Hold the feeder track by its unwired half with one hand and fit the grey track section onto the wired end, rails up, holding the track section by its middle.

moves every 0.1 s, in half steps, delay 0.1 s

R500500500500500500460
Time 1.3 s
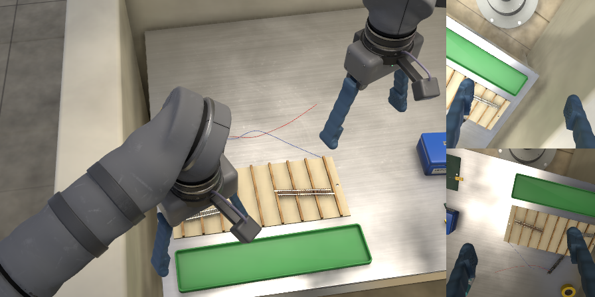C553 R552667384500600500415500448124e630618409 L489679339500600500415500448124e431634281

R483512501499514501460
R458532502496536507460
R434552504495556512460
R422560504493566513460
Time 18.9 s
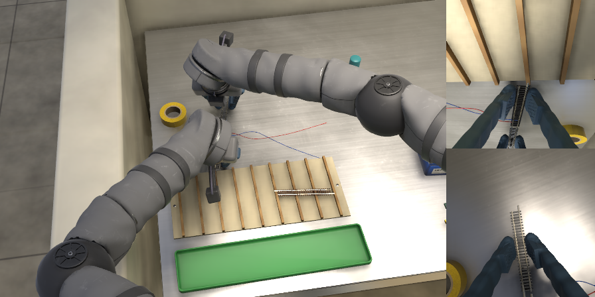C553 R496736460510589544599494489014e562663391 L492739421506588547401500513014e450662319

hold
hold
hold
hold
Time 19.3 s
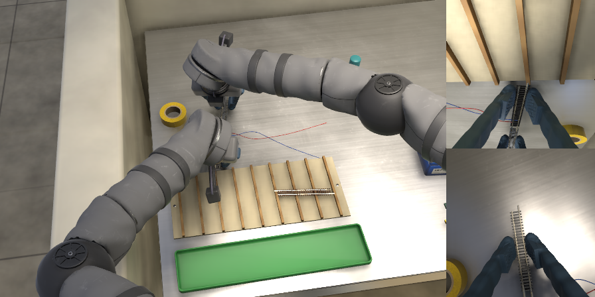C553 R496736459510589544599494489014e562663391 L492739421506588547401500513014e450662319

R499502499
R500502497
hold
hold
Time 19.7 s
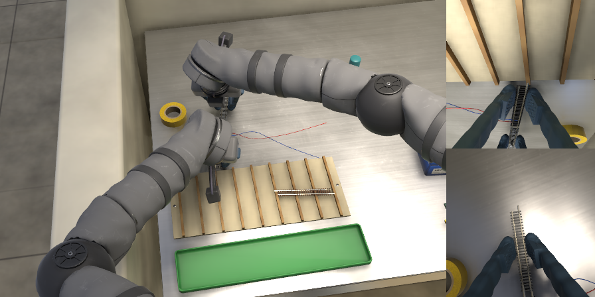C553 R496736459510589544599494489014e562663391 L492739421506588547401500513014e450662319

hold
hold
hold
R501500499
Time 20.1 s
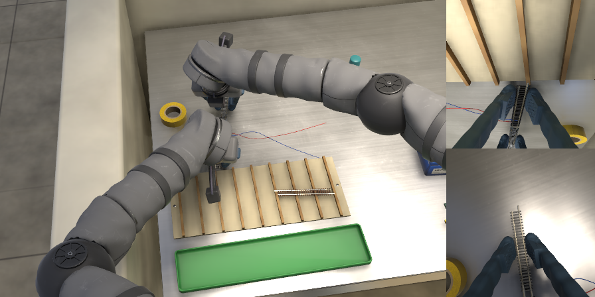C553 R496736459510589544599494489014e562663391 L492739421506588547401500513014e450662319

R500500497
R500500497
hold
R500500497
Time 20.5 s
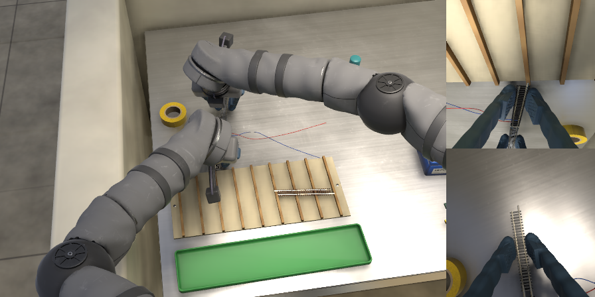C553 R496736459510589544599494489014e562663392 L492739421506588547401500513014e450662319

hold
hold
hold
hold
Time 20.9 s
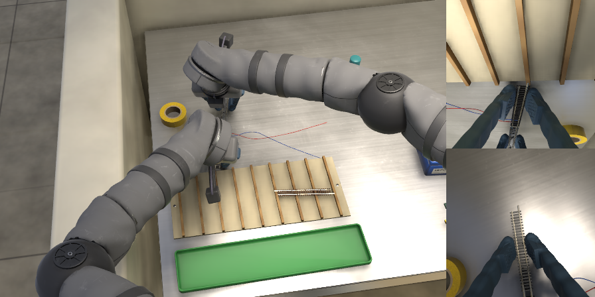C553 R496736459510589544599494489014e563663392 L492739421506588547401500513014e450662319

hold
hold
hold
hold
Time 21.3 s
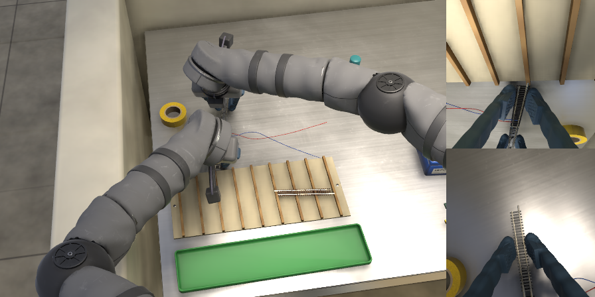C553 R496736459510589544599494489014e563663392 L492739421506588547401500513014e450662319

hold
hold
hold
hold
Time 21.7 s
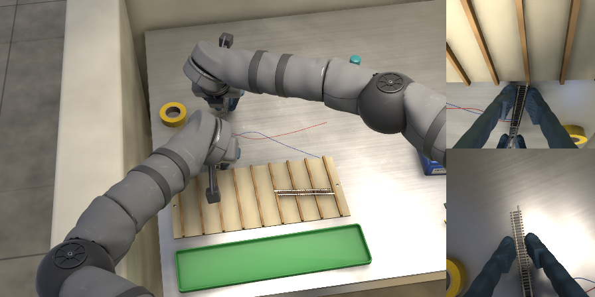C553 R496736459510589544599494489014e563663392 L492739421506588547401500513014e450662319

hold
R500500494 L500500503
R498500490 L500500506
R498500487
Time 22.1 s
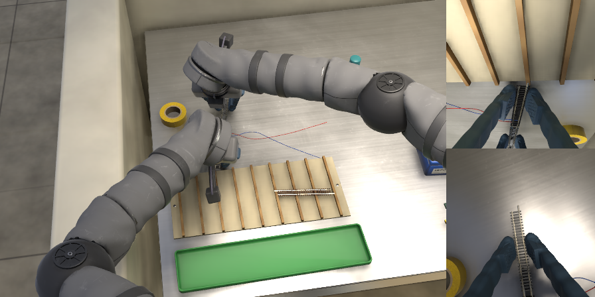C553 R496736458510589544599494489014e563663392 L492739421506588547401500513014e450662319

R498502485 L502500507
R497502483 L500500508
R495502482 L502500510
R495502485
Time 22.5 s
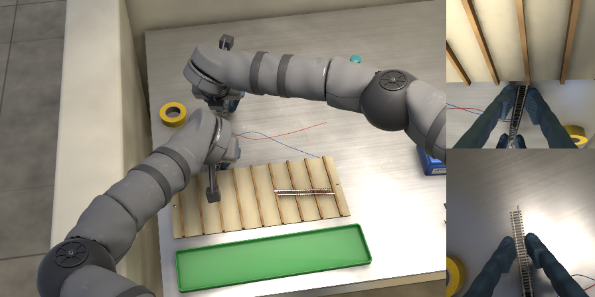C553 R496736457510589545599494489014e564662393 L492739421506588546401500513014e450662319

L500500508
hold
hold
R497502492 L500500506
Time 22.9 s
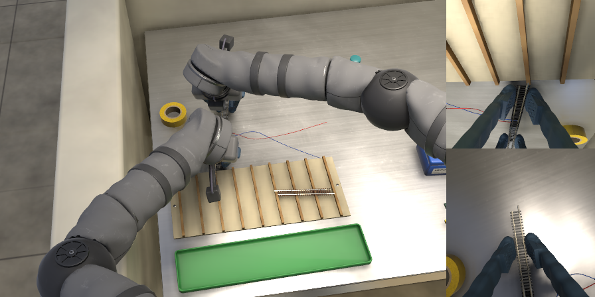C553 R497736457510589545599494489014e564662393 L492739421506588546401500513014e450662319

R496502496
R496502499 L500500503
R497500503 L500500500
hold
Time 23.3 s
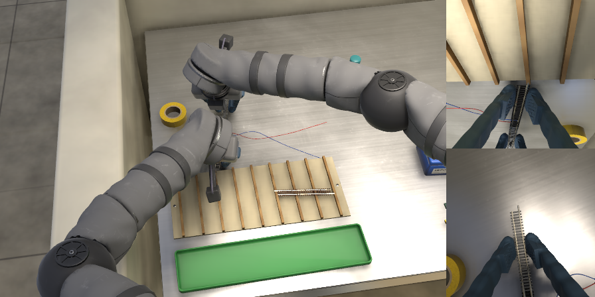C553 R496736457510589544599494489014e564662393 L492739421506588546401500513014e450662319

L501500499
hold
hold
R500504500497500500500 L501500499497500500500
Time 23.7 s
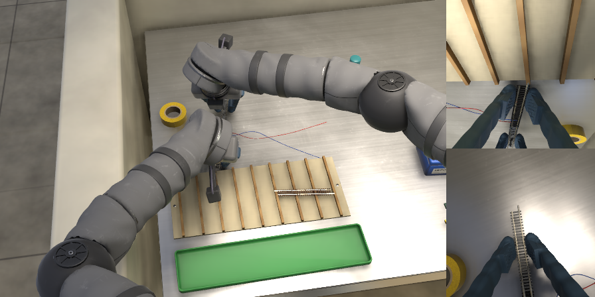C553 R496736457510590543599494490014e563662392 L492739421506588547401500513014e450662319

R500510497494500500500 L501500499494500500500
R500514497493500502500 L501502499493500502500
R500514497493500502500 L501502499493502502500
R500512497493500502500 L500502500494502500500
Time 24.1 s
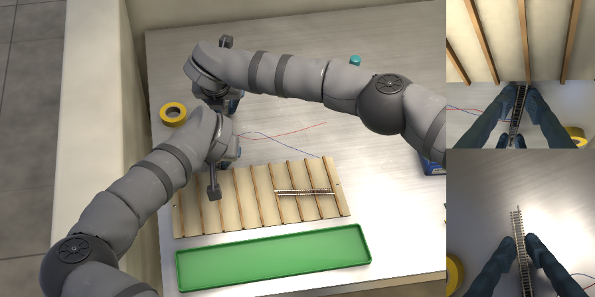C553 R496737457509591541599494490014e562663391 L492739421505590544401500513014e451662320

R500512497493500502500 L500500500494500500500
R498510496494500500500 L500500500494500500500
R497508497 L500500500
R499504499497500500500
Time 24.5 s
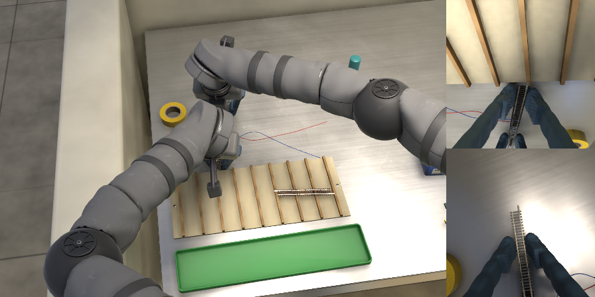C553 R496739457509592537599494490014e561664390 L492739421505591540401500513014e452661322

L500500500500500500500
R500502497
hold
hold
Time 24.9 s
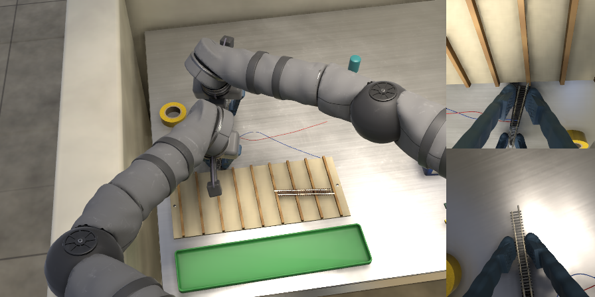C553 R496740457509593536599494490014e559664388 L492739421505592540401500513014e452660322

hold
R499500499500500500513
hold
hold
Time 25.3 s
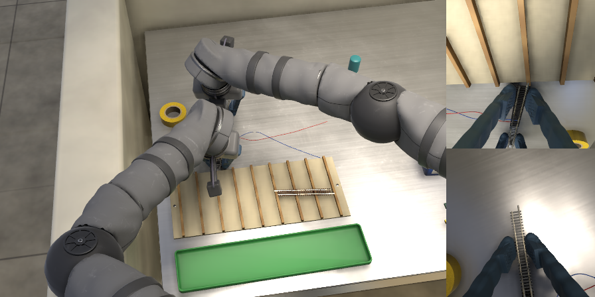C553 R496740457509593536599494490014e560665389 L492739421505592540401500513014e452660322

hold
L500500500
hold
R500502500
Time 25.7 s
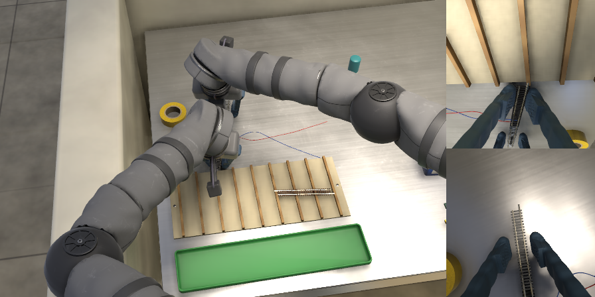C553 R496739457509593536599494490027e559664388 L492739421505592540401500513014e452660322

hold
hold
R506474500
R517446499
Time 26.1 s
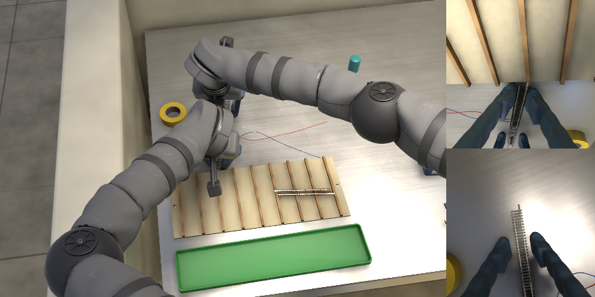C553 R496739457509593536599494490027e559664388 L492739421505592540401500513014e452660322

R540420499 L500500500497500500500
R563414493
R579410491 L500502500494500500500
R580414490 L500502500494500500500
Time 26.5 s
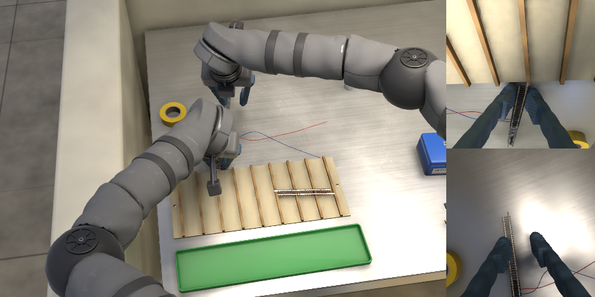C553 R503727456509592537599495490027e571657399 L492739421505592539401500513014e453660323

R558438491
R532468495
hold
R503498500
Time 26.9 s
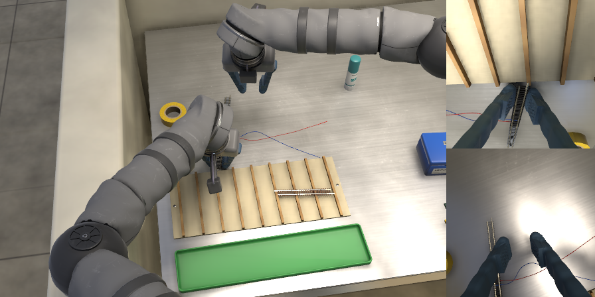C553 R512717455508593537599495490027e586648407 L492740421505593537401500513014e454660324

hold
hold
L500500500500500500512
hold
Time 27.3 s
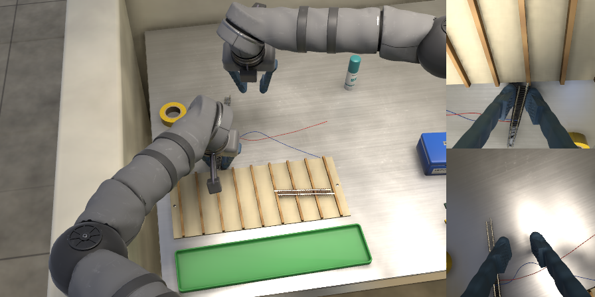C553 R512717455509593536599494490027e586648407 L492740421505593537401500513014e454660324

hold
hold
hold
hold
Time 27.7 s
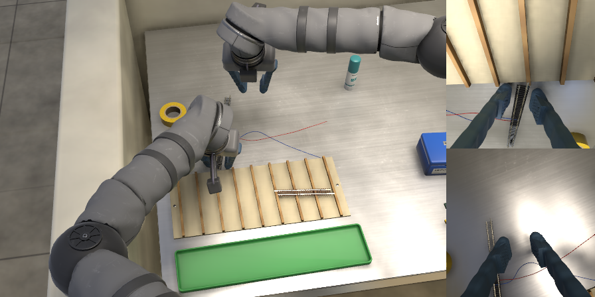C553 R512717455509593536599494490027e586648407 L492740421505593537401500513026e454660324

hold
hold
hold
hold
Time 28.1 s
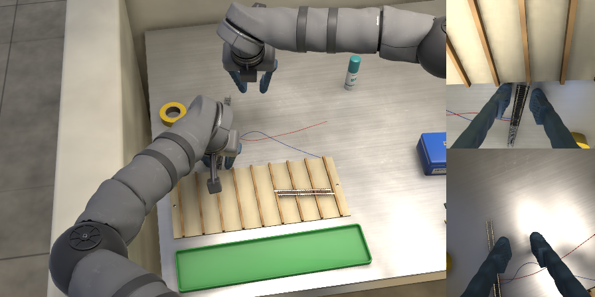C553 R512717455509593536599494490027e586648407 L492740421505593537401500513026e454660324

L501474496
L502448489500498500500
L509422473500494500500
L515414454500488500500
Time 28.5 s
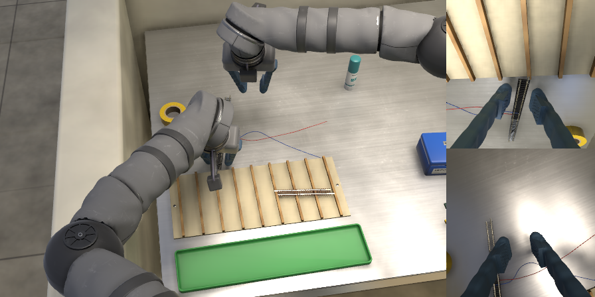C553 R512717455509593536599494490027e586648407 L493734420505593537401500512026e453658323

L521410443500486500500
L522414441499486499500e476448473
L515440457497490500500
L508468477
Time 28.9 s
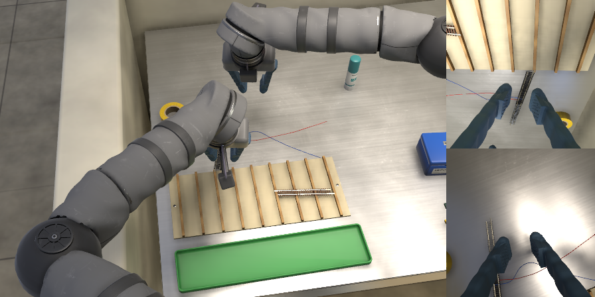C553 R512717455509593536599494490027e586648407 L496719411502593538400500505026e448648318

hold
hold
hold
hold
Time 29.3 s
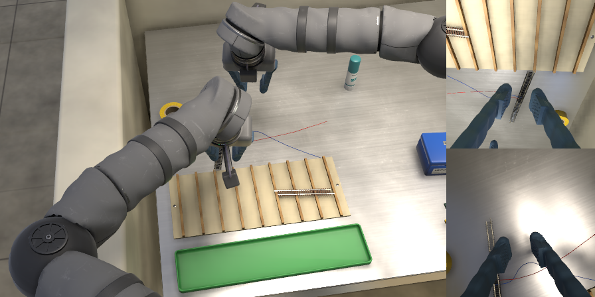C553 R512717455509593536599494490027e586648407 L496717409501593537400500503026e448645317

hold
hold
hold
hold
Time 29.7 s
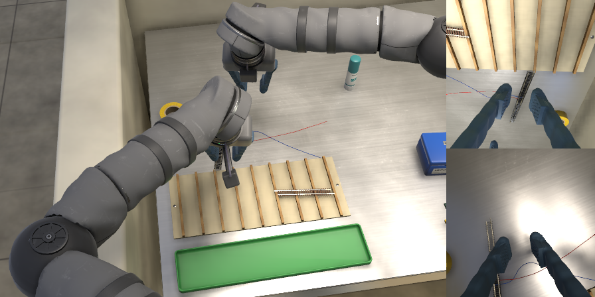C553 R512717455509593536599494490027e586648407 L496717409501593537400500503026e448645317

hold
hold
hold
hold
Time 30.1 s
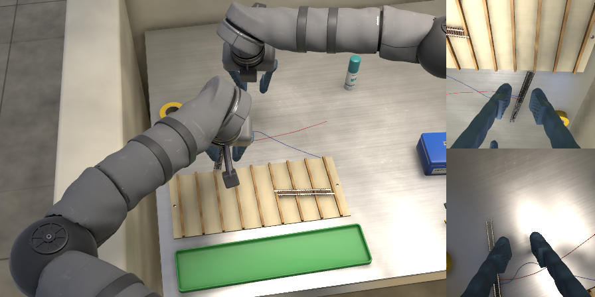C553 R512717455509593536599494490027e586648407 L496717409501593537400500503026e448645317

hold
hold
hold
hold
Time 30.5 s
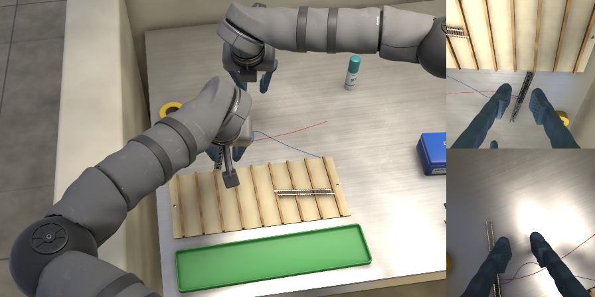C553 R512717455509593536599494490027e586648407 L496717409501593537400500503026e448645317

done
